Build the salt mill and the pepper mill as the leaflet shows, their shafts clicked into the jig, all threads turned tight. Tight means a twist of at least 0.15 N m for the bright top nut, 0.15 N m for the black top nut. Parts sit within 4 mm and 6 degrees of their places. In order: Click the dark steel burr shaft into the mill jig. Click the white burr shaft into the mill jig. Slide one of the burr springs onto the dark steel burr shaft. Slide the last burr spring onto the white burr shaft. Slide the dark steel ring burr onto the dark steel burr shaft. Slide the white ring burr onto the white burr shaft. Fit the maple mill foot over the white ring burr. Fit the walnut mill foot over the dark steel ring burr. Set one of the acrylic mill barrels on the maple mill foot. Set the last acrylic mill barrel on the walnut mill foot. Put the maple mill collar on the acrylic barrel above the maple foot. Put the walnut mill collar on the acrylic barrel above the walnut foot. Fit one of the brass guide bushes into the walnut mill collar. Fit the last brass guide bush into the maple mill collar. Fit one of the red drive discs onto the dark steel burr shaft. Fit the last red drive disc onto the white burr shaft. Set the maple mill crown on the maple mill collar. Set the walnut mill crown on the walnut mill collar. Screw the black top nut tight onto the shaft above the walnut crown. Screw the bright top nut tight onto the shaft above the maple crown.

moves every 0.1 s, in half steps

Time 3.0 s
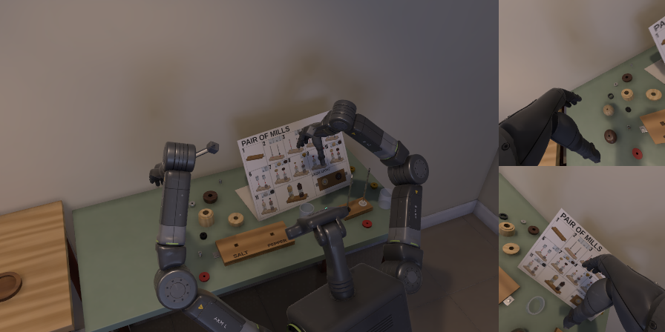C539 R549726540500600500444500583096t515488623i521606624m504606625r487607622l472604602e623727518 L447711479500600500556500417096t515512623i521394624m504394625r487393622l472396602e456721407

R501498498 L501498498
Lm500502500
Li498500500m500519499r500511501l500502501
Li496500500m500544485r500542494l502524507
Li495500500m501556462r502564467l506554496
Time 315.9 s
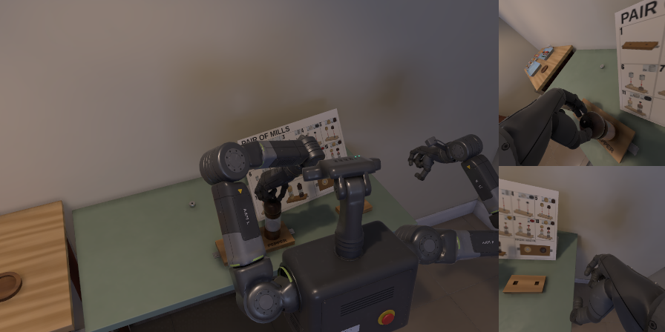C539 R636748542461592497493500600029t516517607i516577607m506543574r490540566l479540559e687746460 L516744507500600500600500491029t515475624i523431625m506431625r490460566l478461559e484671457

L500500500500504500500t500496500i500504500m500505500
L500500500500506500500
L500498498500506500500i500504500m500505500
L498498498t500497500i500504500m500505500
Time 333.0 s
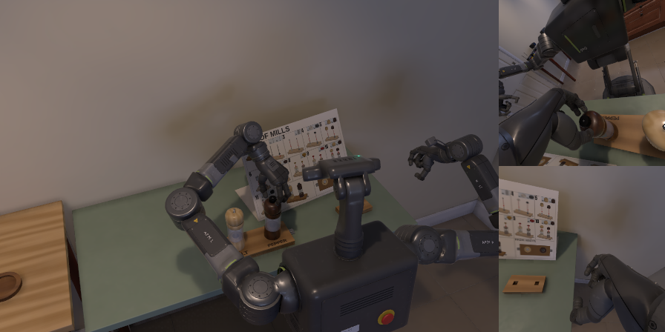C539 R636748542461592497493500600029t516517607i516577607m506543574r490540566l479540559e687746460 L516744507500600500420500560036t517478624i525429625m505427625r491460561l479461555e455718467

Lr500500502l500500503
Lr500500502
Ll500500502
Lm500501501r500500502
hold
Lr499499501
Lr499499501
hold
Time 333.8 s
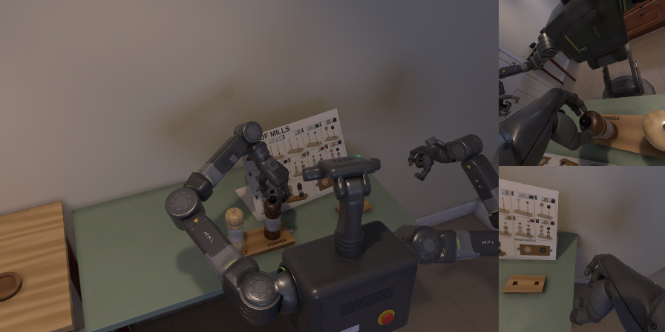C539 R636748542461592497493500600029t516517607i516577607m506543574r490540566l479540559e687746460 L516744507500600500420500560036t515479624i524428625m506428626r490460566l479461560e455718467

hold
L498498498500498500500m500501500
L498498498500494500500t500496500i499503500m500503499
Lt500499500m500503500
Lt500498500i500502500m500502500
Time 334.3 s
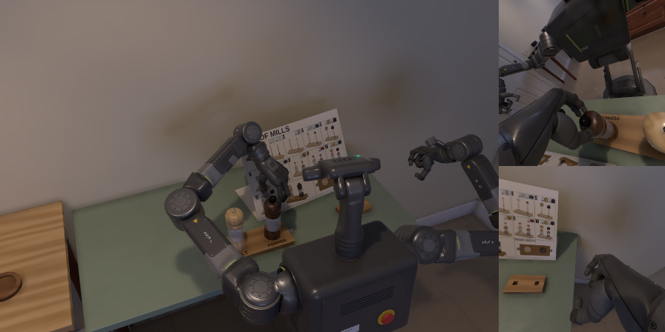C539 R636748542461592497493500600029t516517607i516577607m506543574r490540566l479540559e687746460 L516744507500600500419500558031t516477624i523430625m506430625r490460566l479461560e454718467

Lt500493499i500504499m500504499r500500499l500500499
L498498498500494500500t499500500i500501500m500501500r501500500l501500500e497490495
L498498498500468500500t500495499i500504499m500503499r500500499l500500499
L498498498500438500500t500502501i500499501m501498501r500500501l500500501
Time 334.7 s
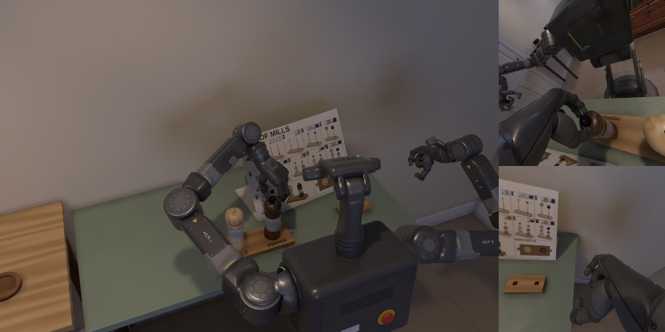C539 R637748542461592497493500600029t516517607i516577607m506543574r490540566l479540559e687746460 L517744507500600500415500553026t515474624i523433625m506433625r490460565l479461559e453716465

L496498497502406500500i500499500e440488440
L498498498502390500500
L499496496502378500500i500499500
L501498496500378498500e451456422
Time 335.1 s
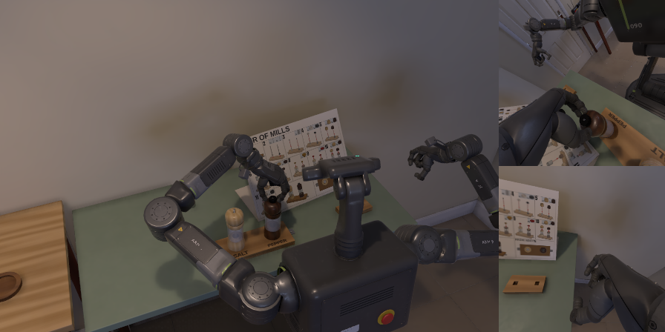C539 R636748542461592497493500600029t516517607i516577607m506543574r490540566l479540559e687746460 L516744507499600500401499489029t515475625i524432625m507431626r490460566l478461560e441714453

L501496496500384498500e472434430
L500496498500392498500
L500496498502400500500e503424460
L498498498502408500500
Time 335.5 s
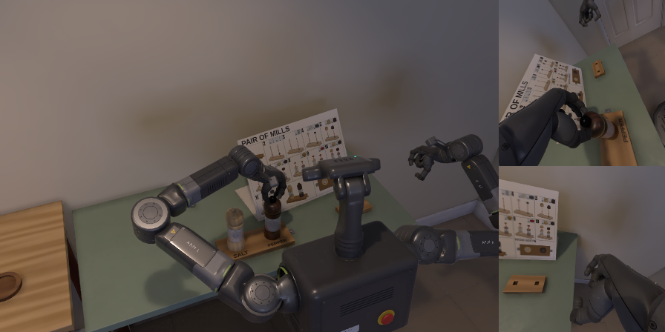C539 R637748542461592497493500600029t516517607i516577607m506543574r490540566l479540559e687746460 L516744507499600500433499426029t515475625i524431625m507431626r490460566l478461560e438701442

L498498498500430498500
L498498500500462498500
hold
hold
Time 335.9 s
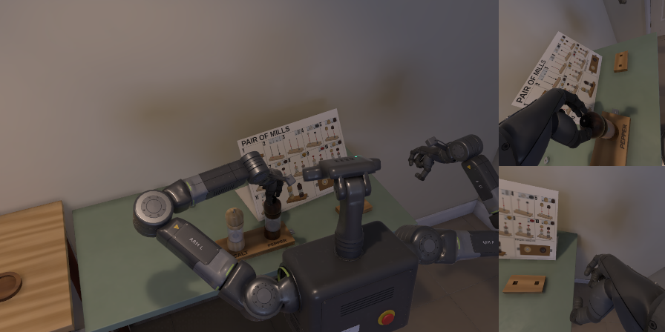C539 R637748542461592497493500600029t516517607i516577607m506543574r490540566l479540559e687746460 L516744507500600500459500409029t515475625i524431625m507431626r490460566l478461560e440695440

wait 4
L500498498
hold
hold
hold
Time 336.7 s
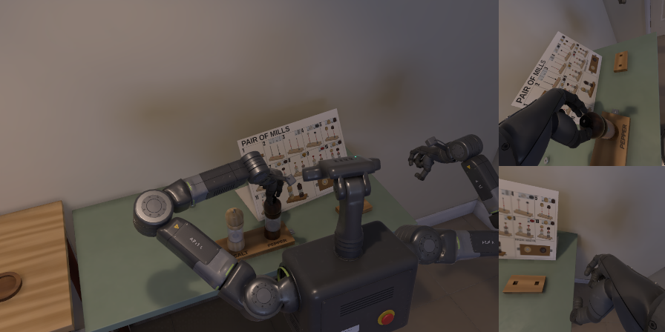C539 R636748542461592497493500600029t516517607i516577607m506543574r490540566l479540559e687746460 L517744507500600500459500409029t515475625i524431625m507431626r490460566l478461560e440695441

L496500499500504500500t500496500i500504500m500504500
L496500499500506500500t500494500i500505500m500506500
Li500505500
Lt500495500i500505500m500506500
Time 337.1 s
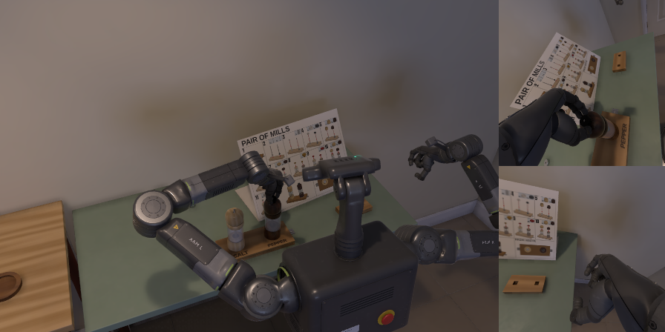C539 R636748542461592497493500600029t516517607i516577607m506543574r490540566l479540559e687746460 L516744507500600500457500410020t515471625i524435626m507436626r490460566l478461560e440695441

Lt500500499i500501500m500506500
Lt500498499i500502499m500502499
Lt501485496i499507498m499506497r500500498l501500498
L498498498t502475491i498512496m499510494r500500497l501500497
Lt502474491i498512496m499511495
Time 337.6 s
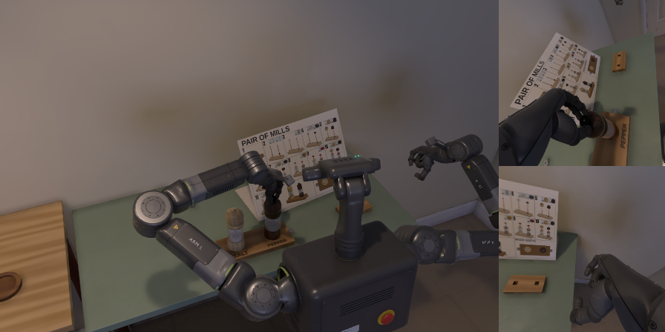C539 R636748542461592497493500600029t516517607i516577607m506543574r490540566l479540559e687746460 L516744507500600500457500410016t515469624i524437625m506439625r490460564l479461558e440695441

L498498498500506500500i498512496r500500497l501500497
L500498500500532500500i498513496r500500497
L500498500500562500500t503475491m500511495l501500498
Re500500500 L500498500500588498500t502473489i498514495m500512494r500500497l500500498e484584530
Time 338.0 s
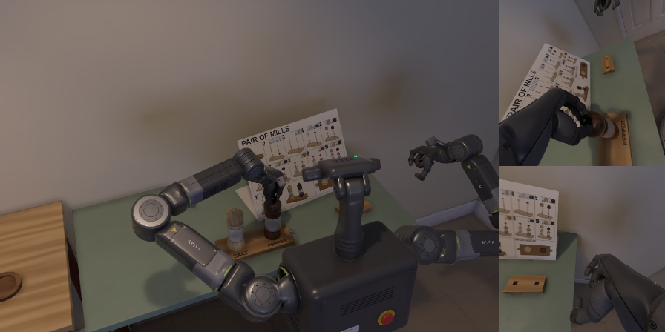C539 R636748542461592497493500600029t516517607i516577607m506543574r490540566l479540559e687746460 L516744507499600500435499424015t519468624i524437625m506440625r490460561l479461555e439699441

L500498498500602498500t501468486i497516494m500513493l500500498e497596548
L501498496498604498500t497468485i497518493r500499497l500500498
L503496494500596500500t493469486m500512494l500499498
L503496492500566498500t489471487i497520493m500510495r500499498l500499498
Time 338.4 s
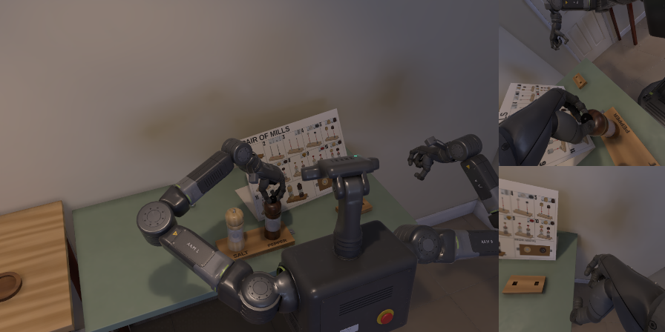C539 R636748542461592497493500600029t516517607i516577607m506543574r490540566l479540559e687746460 L516744508500600500403500475011t527466623i524436626m505444624r490460558l479460553e439714450

Lt486471487i497521492
L502496490498510500500
L499498496500498500500t483471487m501507496r499499499l500499499
hold
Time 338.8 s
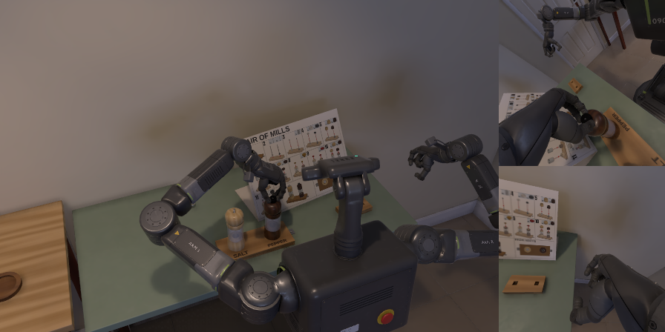C539 R636748542461592497493500600029t516517607i516577607m506543574r490540566l479540559e687746460 L516744508501600501402501481011t528465623i523435626m505444624r490459557l478459551e440716452

Lt481471486
Lr500498499
hold
Lt491479492i499515495m500505497r500499500
Lt495494498i500504499m500502499r500501500
Lt500501500i500499500m500499500
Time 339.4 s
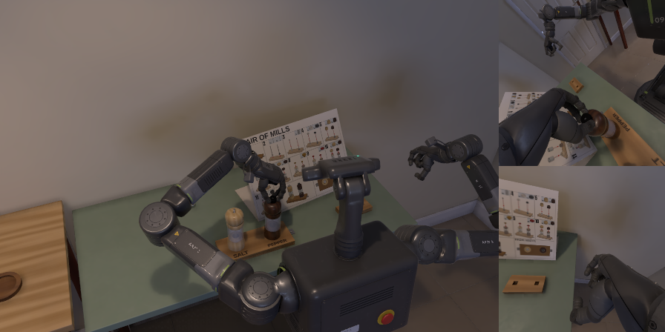C539 R636748542461592497493500600029t516517607i516577607m506543574r490540566l479540559e687746460 L516744508501600501402501480011t528466623i524435626m505444624r490458556l478459551e440716452

Lt499502500i499499500m500498500r500501500
Lt499502500i499498500m500497500
Lt499502500i500498500m500498500
Lt496507500i500494499m500492500r500501502l500501501
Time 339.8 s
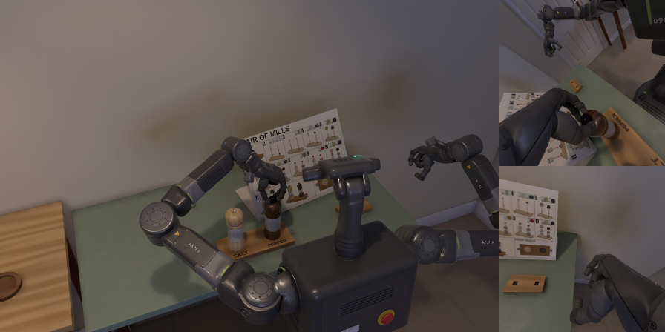C539 R637748542461592497493500600029t516517607i516577607m506543574r490540566l479540559e687746460 L516744508500600501402501481017t528468623i523433626m505440624r490459556l478459551e440716452

Lt492511501i500493500m501486501r500502503l500501503
Lt490509501i500496500m502486501r500501506
Lt492505501m501493501l501501506
Lt495502500m501499500r500500503
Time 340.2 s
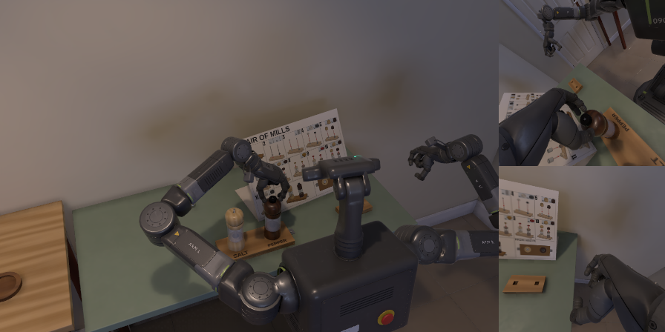C539 R636748542461592497493500600029t516517607i516577607m506543574r490540566l479540559e687746460 L516744508500600500402500481037t519478624i523427626m506426625r490460561l478460555e440716452

Lt497500500r500500502l500500503
Lt498500500m500501500r500500502l500500502
Lr500500502
Lr500500502
Lr500500502l501500501
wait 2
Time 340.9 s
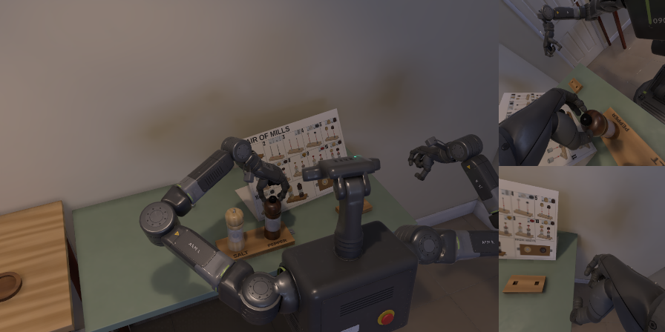C539 R636748542461592497493500600029t516517607i516577607m506543574r490540566l479540559e687746460 L516744508500600501402500481036t516479624i523427626m506427625r490460566l479461560e440716452

hold
hold
hold
L496498497
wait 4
Lt499504501i499495501m500505497
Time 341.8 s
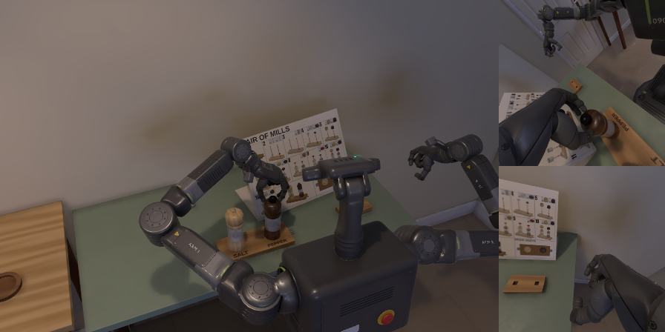C539 R636748542461592497493500600029t516517607i516577607m506543574r490540566l479540559e687746460 L516744508500600501402500481037t515479624i523427626m506428625r490460566l479461560e440716452

Lt499515502i497483502m499520485
Lt500526500i495473499m499527468
Lt500528498i494474497m500523460
L497498495t500520497i494483496m501516464
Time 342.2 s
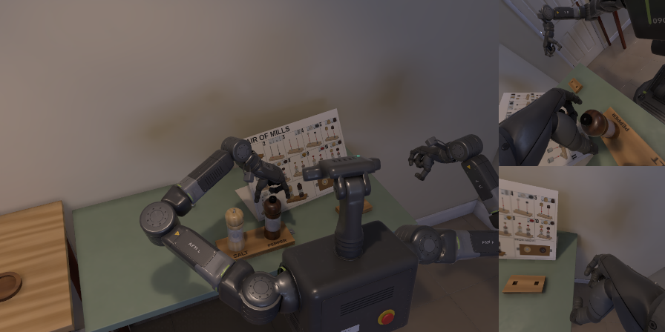C539 R637748542461592497493500600029t516517607i516577607m506543574r490540566l479540559e687746460 L516744508500600500402500481064t515506625i518398625m505456588r490460566l479461560e440716452

hold
Lm501501493
Lm500500495
hold
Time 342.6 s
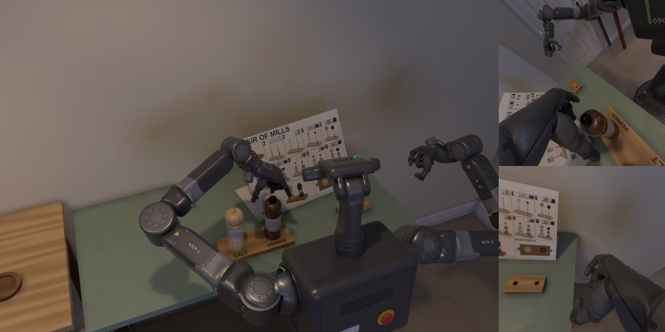C539 R636748542461592497493500600029t516517607i516577607m506543574r490540566l479540559e687746460 L516744508500600500402500481071t515512623i515394624m506457576r490460566l479461560e440716452

hold
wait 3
L498488498t500493502i500508502
L498478498t500487502i500514502
L489462502502496500500t500485501i500516501
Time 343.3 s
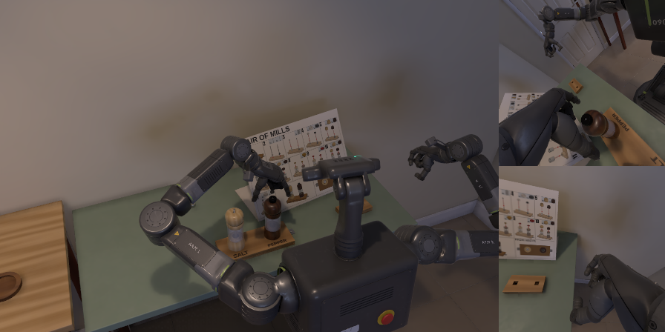C539 R636748542461592497493500600029t516517607i516577607m506543574r490540566l479540559e687746460 L516742508500600501402501481062t515506625i515402625m506457574r490460566l479461560e440715452

L478456510500492500500t500489500i500512500
L451464524500482500500t500492499i500511500
L428482538500474500500t500490500i500505500
L410506547500466500500t500495500i500505500e481498472
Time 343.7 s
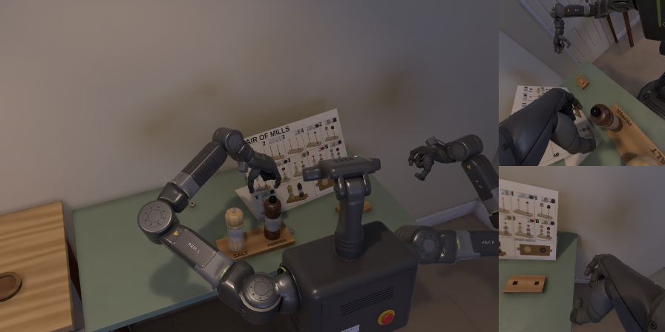C539 R637748542461592497493500600029t516517607i516577607m506543574r490540566l479540559e687746460 L508736512500600501404500472041t515493624i515417625m506457574r490460566l479461560e439713450

L401524553500464500500t500495500i500504500
L401540553500464500500t500497500
L403550551500464500500
L408556548500464502500t500499500i500502500
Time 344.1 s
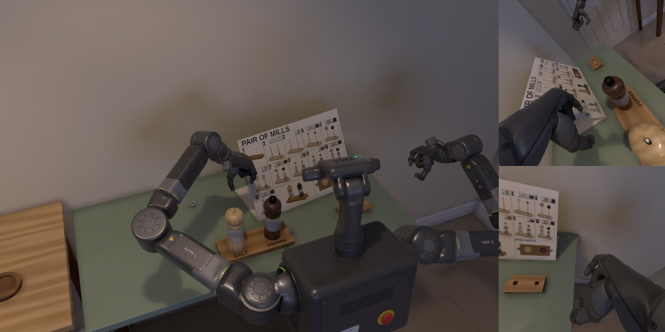C539 R636748542461592497493500600029t516517607i516577607m506543574r490540566l479540559e687746460 L490743522501600500414501450034t515487625i515420625m506457574r490460566l479461560e436716445

L410558547500466502500t501495499i501507499m500500498r500500499l500500499
L412562547502466502500t501500500i500501500m500499500r500499500l500501500
L412566547500468500500t500499500i500498500e495524495
L414566545500468500500m500500501r500500501e498522500
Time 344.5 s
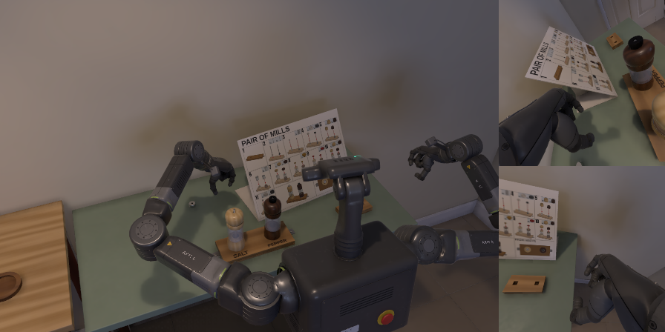C539 R636748542461592497493500600029t516517607i516577607m506543574r490540566l479540559e687746460 L473755531500600500427500432031t515486624i515422625m506456574r490459566l479461559e434721444

L412568545500468500500e501522504
L412568545502468500500
L412566545502468500500
L416560546502468502500
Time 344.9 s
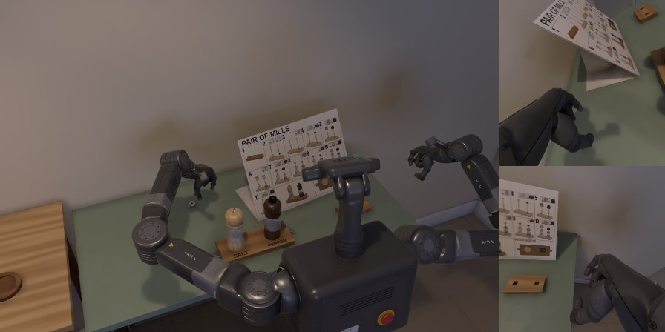C539 R636748542461592497493500600029t516517607i516577607m506543574r490540566l479540559e687746460 L457768540500600500443500418032t515486624i515420625m506457574r490460566l479461560e435726446

L421554543500470502500
L439538532502476500500
L460524519502484500500
L480508509502492500500
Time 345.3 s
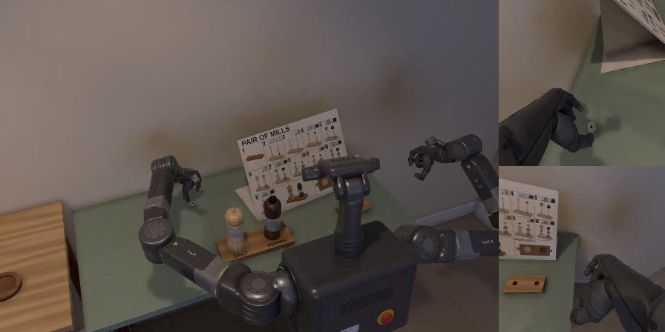C539 R636748542461592497493500600029t516517607i516577607m506543574r490540566l479540559e687746460 L445777547500600500457500410032t515486624i515420625m506457574r490460566l479461560e438730450

L491502502
hold
hold
L498512498t500497500i500503500
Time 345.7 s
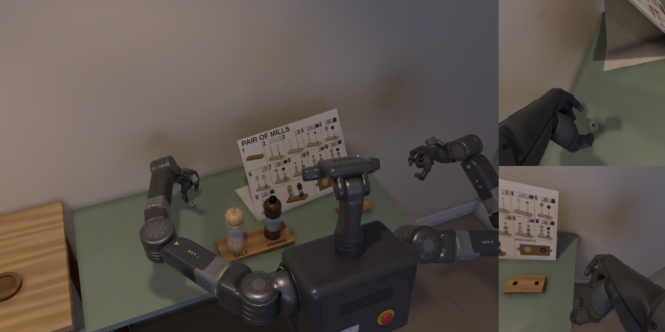C539 R636748542461592497493500600029t516517607i516577607m506543574r490540566l479540559e687746460 L444777548500600500458500409032t515486624i515421625m506457574r490460566l479461560e438730450

L496526497t500494500i500505500
L495542495
L494544497t500495500i500505500e500516498
L495540495t500496500i500505500
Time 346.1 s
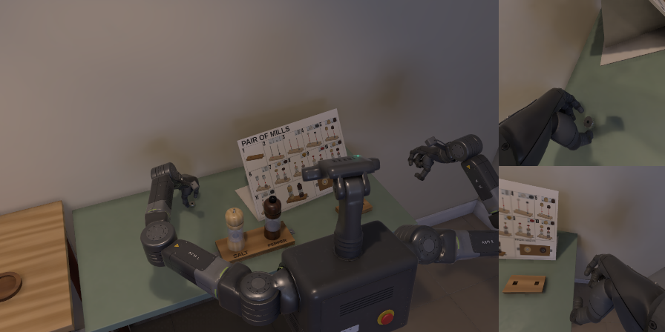C539 R636748542461592497493500600029t516517607i516577607m506543574r490540566l479540559e687746460 L443785548500600500458500409023t515479624i515426625m506457574r490460566l479461560e438734450

L496526497t500496500i500505500
L498512498t500496500i500505500
Lt500496500i500505500
Lt500496500i500505500
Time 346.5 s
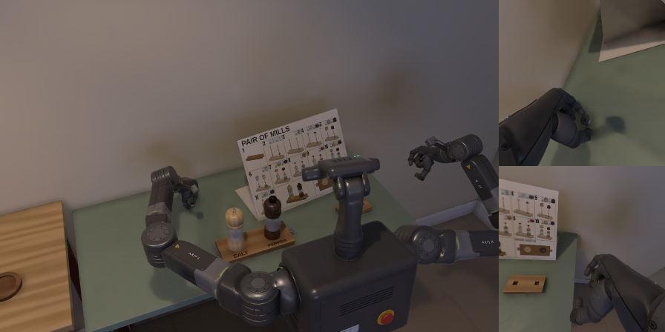C539 R636748542461592497493500600029t516517607i516577607m506543574r490540566l479540559e687746460 L443788548500600500458500409016t515475625i515432625m506457574r490460566l479461560e438735450

Lt500495500i500505500
Lt500495500i500505500
Lt500495500i500505500
Lt500500499i500501500
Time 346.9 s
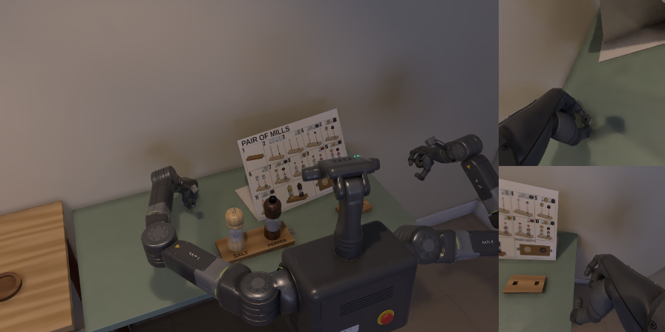C539 R636748542461592497493500600029t516517607i516577607m506543574r490540566l479540559e687746460 L443788548500600500458500409008t515470625i516437626m506457574r490460566l479461560e438735450

Lt500496499i500505499m500500499r500500499l500499499
Lt500494498i500506498m500500497r500500497l500500498
Lt500494499l501500497
Lm500500497r500500497l501500497
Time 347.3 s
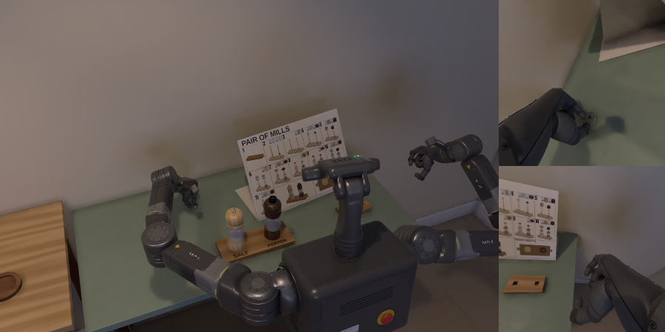C539 R636748542461592497493500600029t516517607i516577607m506543574r490540566l479540559e687746460 L443788548500600500458500409000t515465623i516442624m506457571r490460564l479461557e438735450

Lt500498500i500502500m500500497r500500497
Lt500502501i500498501m500500503r500500503l500500503
Lt500499501i500500501
Li500501501
Lt500497501
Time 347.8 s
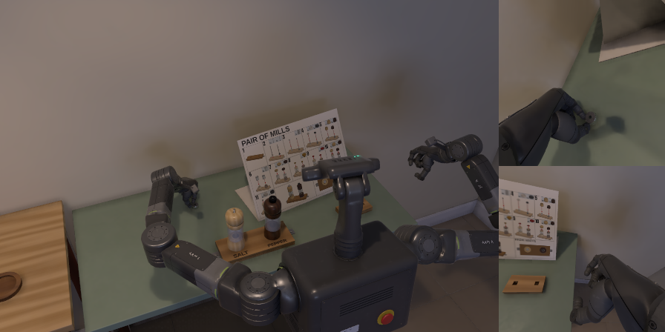C539 R636748542461592497493500600029t516517607i516577607m506543574r490540566l479540559e687746460 L443788548500600500458500409000t515464624i516442625m506457574r490460566l479461560e438735450

Lt499496500i500503500
Lt499496500i500504500
Lt500495500i501504500
Lt500503500i500499500
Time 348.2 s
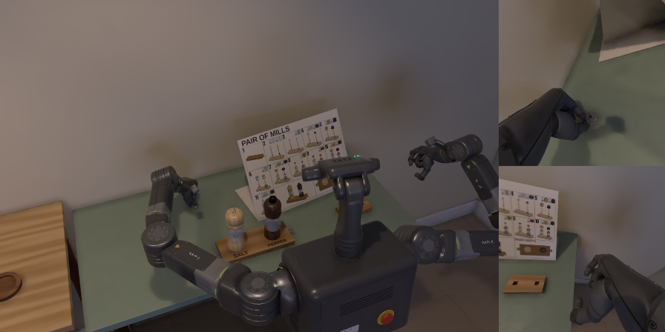C539 R636748542461592497493500600029t516517607i516577607m506543574r490540566l479540559e687746460 L443788548500600500458500409000t515460624i516446626m506457574r490460566l479461560e438735450

L501498496t500510500i499490500
L503498496500498500500t500516500i498485500
L503498496t500518500i499481500
Lt500518500i499482500
